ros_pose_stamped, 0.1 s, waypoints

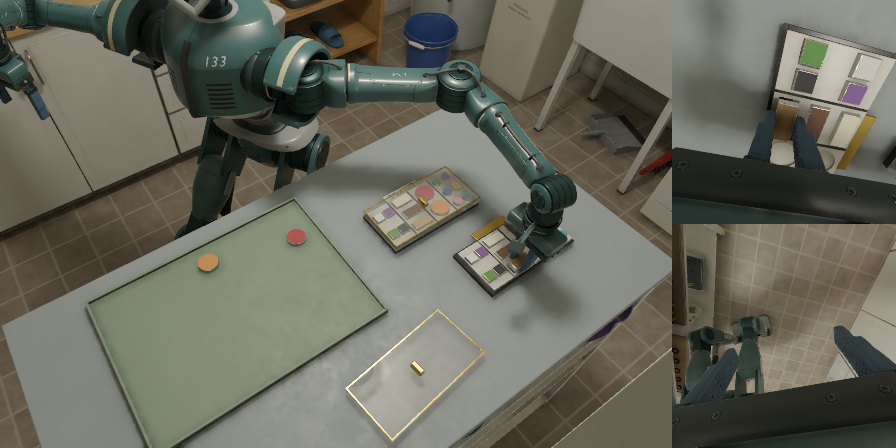R 310 -367 170, 0 0 -100, 0 -100 0, 110. L 93 758 43, -1 1 -100, -47 -88 0, 21. Base. Camera 812 702 958, -54 -28 -79, -47 88 0
right_pose: {position: {x: 0.3104, y: -0.3668, z: 0.1699}, orientation: {x: 1.000, y: 0.000, z: 0.000, w: 0.000}}
right_gripper: {position: 0.1100}
left_pose: {position: {x: 0.0927, y: 0.7583, z: 0.0428}, orientation: {x: -0.970, y: 0.242, z: 0.006, w: 0.001}}
left_gripper: {position: 0.0210}
base: {forward: 0.0000, left: 0.0000, turn_left: 0.000}

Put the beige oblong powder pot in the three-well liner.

right_pose: {position: {x: 0.3104, y: -0.3666, z: 0.1703}, orientation: {x: 1.000, y: 0.000, z: 0.000, w: 0.000}}
left_pose: {position: {x: 0.0922, y: 0.7583, z: 0.0322}, orientation: {x: -0.970, y: 0.242, z: 0.006, w: 0.002}}
left_gripper: {position: 0.0121}
base: {forward: -0.0001, left: 0.0000, turn_left: 0.000}
